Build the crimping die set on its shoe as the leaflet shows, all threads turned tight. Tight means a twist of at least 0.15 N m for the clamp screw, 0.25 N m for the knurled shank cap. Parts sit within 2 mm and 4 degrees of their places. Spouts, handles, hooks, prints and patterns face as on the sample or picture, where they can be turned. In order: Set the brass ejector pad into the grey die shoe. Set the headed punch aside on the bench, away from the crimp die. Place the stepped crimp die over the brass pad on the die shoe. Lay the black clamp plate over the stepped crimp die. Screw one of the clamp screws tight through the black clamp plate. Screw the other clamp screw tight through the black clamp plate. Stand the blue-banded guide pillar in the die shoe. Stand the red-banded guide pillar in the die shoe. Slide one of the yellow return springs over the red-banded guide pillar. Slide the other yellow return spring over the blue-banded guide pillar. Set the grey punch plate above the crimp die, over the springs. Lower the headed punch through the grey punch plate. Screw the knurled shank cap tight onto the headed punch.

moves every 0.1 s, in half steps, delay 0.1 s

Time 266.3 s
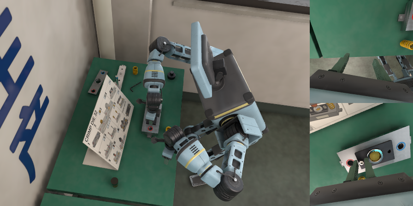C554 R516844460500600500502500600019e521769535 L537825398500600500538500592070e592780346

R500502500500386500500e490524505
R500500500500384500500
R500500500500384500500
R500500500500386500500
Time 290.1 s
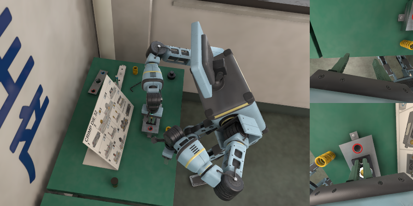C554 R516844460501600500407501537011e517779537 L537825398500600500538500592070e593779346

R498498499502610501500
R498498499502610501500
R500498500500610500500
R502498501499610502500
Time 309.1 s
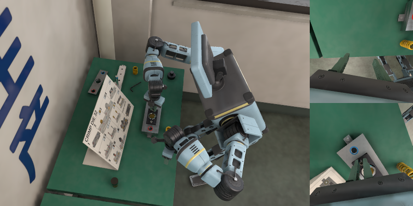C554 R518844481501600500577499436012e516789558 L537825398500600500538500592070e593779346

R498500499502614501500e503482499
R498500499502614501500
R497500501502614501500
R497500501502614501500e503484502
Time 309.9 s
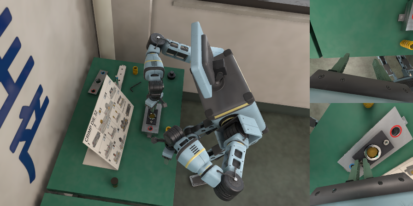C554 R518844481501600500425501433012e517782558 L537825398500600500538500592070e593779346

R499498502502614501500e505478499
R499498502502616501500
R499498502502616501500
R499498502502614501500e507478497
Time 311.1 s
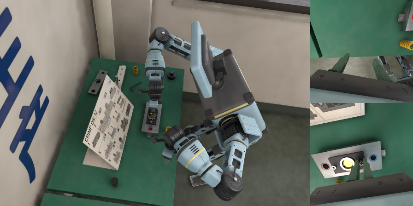C554 R518844481501600500529500596012e521768555 L537825398500600500538500592070e593779346

R500498500500614500500
R501496498500614500500
R501496498502606501500
R499496497502566501500
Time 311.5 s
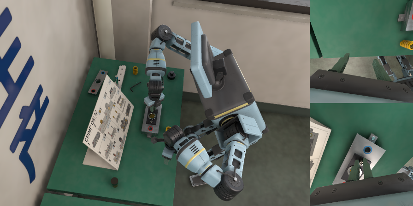C554 R518844481501600500590499543012e524762553 L537825398500600500538500592070e593779346

R499496497500524500500
hold
hold
R499496497500496500510
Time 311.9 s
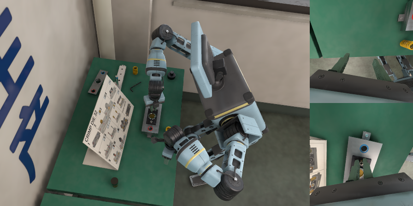C554 R518844481501600501595499532012e525761552 L537825398500600500538500592070e593779346

R499496497500486500508
R500498500498446499500e496510507
R499502502498404499500
R500502500500386500500
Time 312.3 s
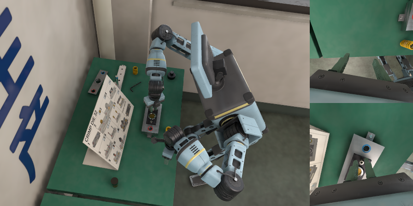C554 R518844481501600500575499566020e524763554 L537825398500600500538500592070e593779346

R500500500500384500500
R500500500500384500500e489524510
R502500501500384500500
R502500501500382500500
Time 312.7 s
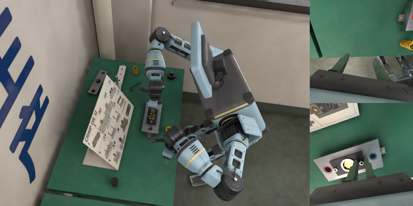C554 R518844481500600500497500600020e521769555 L537825398500600500538500592070e593779346

R499502502501382498500
R500500500501384498500e492520505
R501500498498384499500
R500500500498384499500
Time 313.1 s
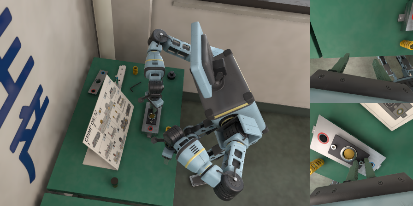C554 R518844481501600500421500562020e519775557 L537825398500600500538500592070e593779346

R500500500500384500500
R500500500500382500500e495516504
R500500500500382500500
R500500500500384500500
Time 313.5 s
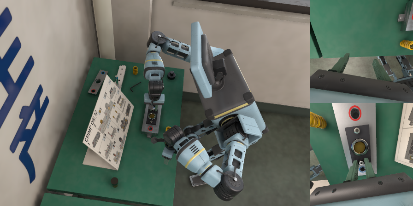C554 R518844481500600500402500478020e518779558 L537825398500600500538500592070e593779346

R500502500501384498500e495520501
R500502500501384498500
R500500500498384499500e497514501
R500500500498384499500
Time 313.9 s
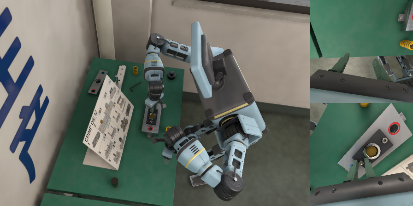C554 R518844481501600500454501411020e517784558 L537825398500600500538500592070e593779346

R500500500500382500500
R500500500500382500500e497516498
R500500500500384500500
R500500500501384498500e497512501
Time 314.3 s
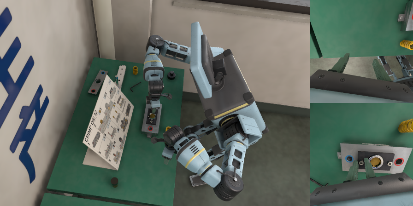C554 R518844481500600500539500408020e516787558 L537825398500600500538500592070e593779346

R500500500501384498500
R501500498500382500500
R500502500500390500500e498510499
R500500500500432500500
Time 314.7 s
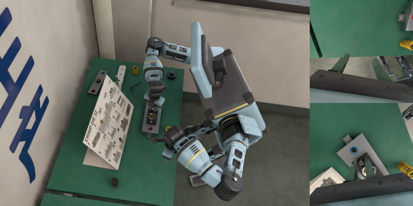C554 R518844481500600501595500470020e515790558 L537825398500600500538500592070e593779346

R500500500500476500500
hold
hold
R500500500500504500480
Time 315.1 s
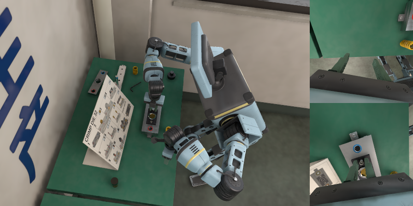C554 R518844481500600501598500480020e515790558 L537825398500600500538500592070e593779346

R500500500500514500500
R500500500500554500500
R500500500500596500500e502490501
R500500500500614500500
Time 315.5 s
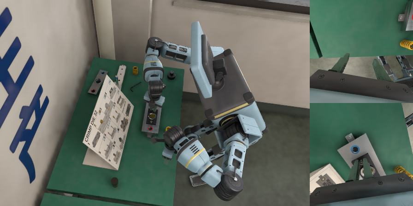C554 R518844481501600500583500444012e515789558 L537825398500600500538500592070e593779346

R500500500500616500500e503482502
R500500500500616500500
R500500500502616501500
R500500500502618501500e503486499
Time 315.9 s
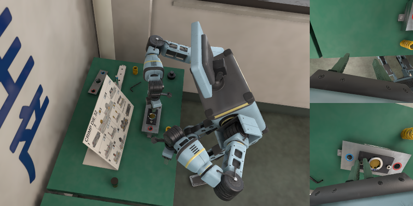C554 R518844481501600500510500401012e516786558 L537825398500600500538500592070e593779346

R500500500500618500500
R500500500502616501500e504478500
R500500500502616501500
R500500500501618503500
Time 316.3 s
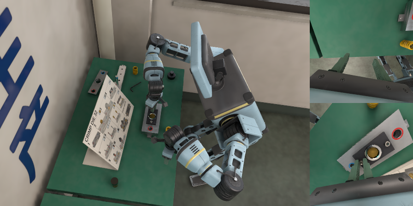C554 R518844481501600501430501429012e517782558 L537825398500600500538500592070e593779346

R500500500499618502500e505480499
R500498500500616500500
R500498500500616500500
R500498500502616501500e507478497
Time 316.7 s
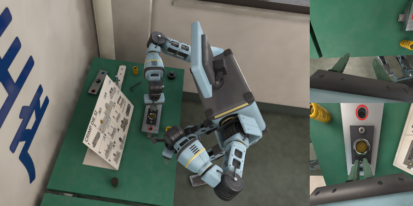C554 R518844481501600500400501509012e518779558 L537825398500600500538500592070e593779346

R500498500502618501500
R498498499502618501500
R498498499501616503500e509474493
R498498499501616503500
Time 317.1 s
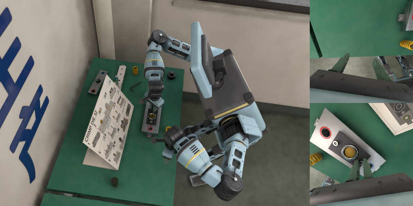C554 R518844481501600500443500582012e519774557 L537825398500600500538500592070e593779346

R498498499502616501500e510470495
R498498499502618501500
R498498499502618501500
R498498499501616503500e512470491
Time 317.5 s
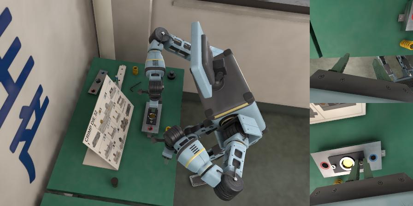C554 R518844481501600500528499596012e521768555 L537825398500600500538500592070e593779346

R498498499501616503500
R498498499500618500500
R498498499500610500500e516468489
R498498499500568500500
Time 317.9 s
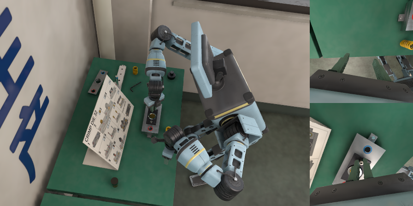C554 R518844481501600500591499542012e524762553 L537825398500600500538500592070e593779346

hold
hold
R498496499500500500500
hold
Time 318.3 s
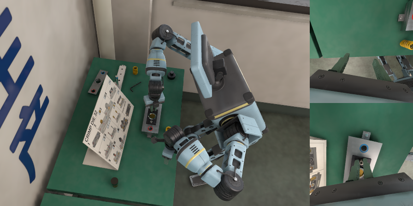C554 R518844481501600500595499532012e525761552 L537825398500600500538500592070e593779346

R498496499499498502510
R498496499499496502507
R500500500500486500500
R502502501501446498500
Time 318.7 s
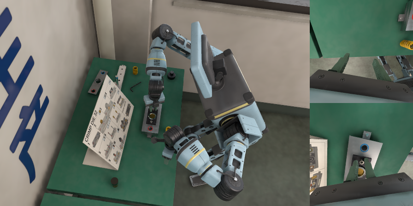C554 R518844481501600500593500536019e525761553 L537825398500600500538500592070e593779346

R502500501500404500500
R500500500500386500500
R500500500500384500500e489526507
R500502500500384500500
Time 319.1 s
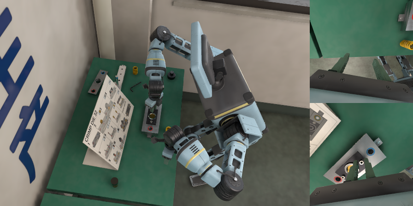C554 R518844481501600500540500591019e522767555 L537825398500600500538500592070e593779346

R500502500500384500500
R500500500500384500500
R500500500500382500500e492520505
R500500500500382500500
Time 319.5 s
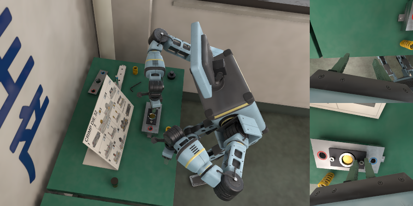C554 R518844481500600500455500589019e520773556 L537825398500600500538500592070e593779346

R500500500500384500500
R500500500501384498500
R500502500501384498500e495516501
R500500500498384499500
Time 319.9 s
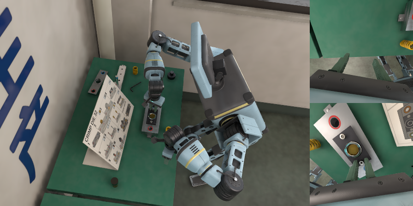C554 R518844481501600501403500523019e518778557 L537825398500600500538500592070e593779346

R500500500498382499500
R499500502500384500500
R500500500500384500500e496514502
R500500500500382500500
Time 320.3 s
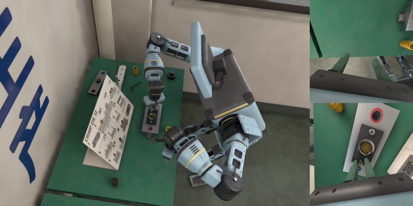C554 R518844481500600500420500440019e517782558 L537825398500600500538500592070e593779346

R500500500501382498500
R502502501501384498500e496516502
R500500500498384499500
R500500500498384499500
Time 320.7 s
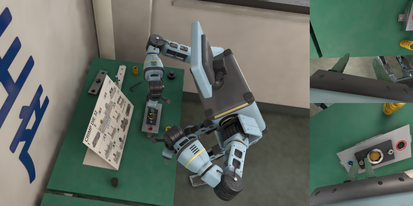C554 R518844481501600500496500400019e516786558 L537825398500600500538500592070e593779346

R500500500500384500500e498512496
R500500500500384500500
R501500498500382500500
R500502500500382500500e498510499
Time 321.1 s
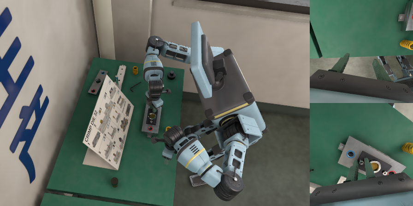C554 R518844481501600500574500433019e515789558 L537825398500600500538500592070e593779346

R500500500500392500500
R500498500500432500500
R500500500
hold
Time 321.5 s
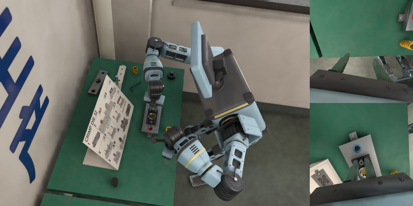C554 R518844481500600500598500479019e515790558 L537825398500600500538500592070e593779346

hold
R500500500501504498481
R500500500500514500500
R500500500500552500500
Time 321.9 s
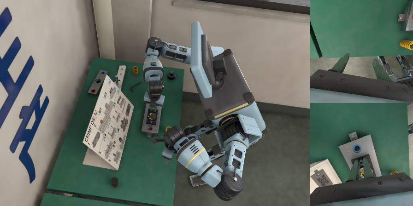C554 R518844481501600500597500475012e515790558 L537825398500600500538500592070e593779346

R500500500500594500500e503486499
R500502500502614501500
R500500500502616501500
R500500500500616500500e503486499
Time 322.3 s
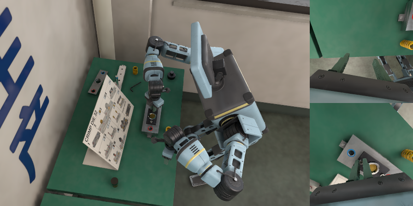C554 R518844481501600501551500414011e516788558 L537825398500600500538500592070e593779346

R500500500500616500500
R500500500502616501500
R500500500502616501500e503482502
R500500500501618503500
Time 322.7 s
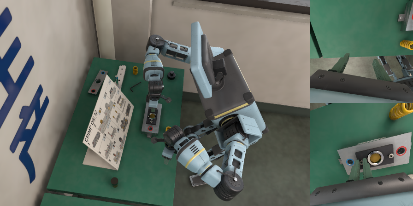C554 R518844481501600500467501406011e516785558 L537825398500600500538500592070e593779346

R500500500501618503500
R500500500500616500500e504482500
R500500500500616500500
R500500500502616501500
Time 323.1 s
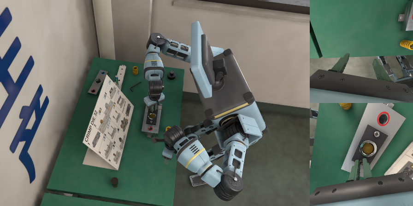C554 R518844481501600500406501466011e517781558 L537825398500600500538500592070e593779346

R500500500502616501500e507476497
R500500500500618500500
R500500500502618501500
R500500500502616501500e508476495
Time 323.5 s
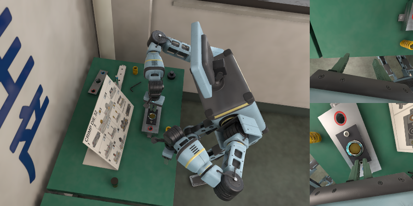C554 R518844481501600500414501551011e518777557 L537825398500600500538500592070e593779346

R500500500501616503500
R500500500501616503500
R500500500500616500500e509476493
R500500500500616500500
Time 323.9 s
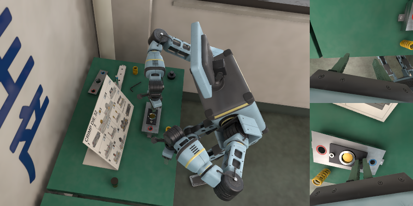C554 R518844481501600500483500599011e520771556 L537825398500600500538500592070e593779346

R500500500502618501500
R500500500502618501500e512470488
R500500500500616500500
R500500500500616500500
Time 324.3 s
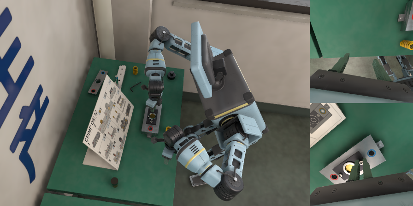C554 R518844481501600500566499576011e523765554 L537825398500600500538500592070e593779346

R500500500502608501500
R498500499502568501500e511478490
R498500499500524500500
R498500499500504500500
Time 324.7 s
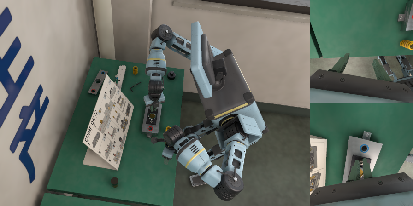C554 R518844481501600501594499533011e525762553 L537825398500600500538500592070e593779346

hold
R498500499500500500510
R498500499500496500509
R500500500500486500500
R500500500500446500500
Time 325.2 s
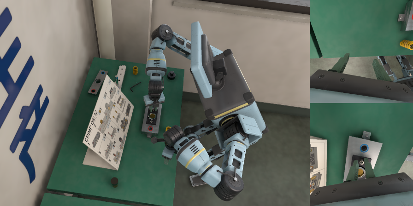C554 R518844481501600501594499535020e524762553 L537825398500600500538500592070e593779346

R500500500500406500500
R500500500500388500500
R500500500500384500500e489524510
R500500500500382500500
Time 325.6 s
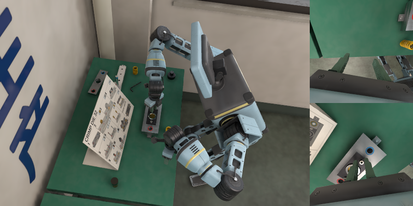C554 R518844481500600500550499586020e522768555 L537825398500600500538500592070e593779346

R502500501501382498500
R500502500501384498500
R500500500498384499500e492522505
R500500500498384499500
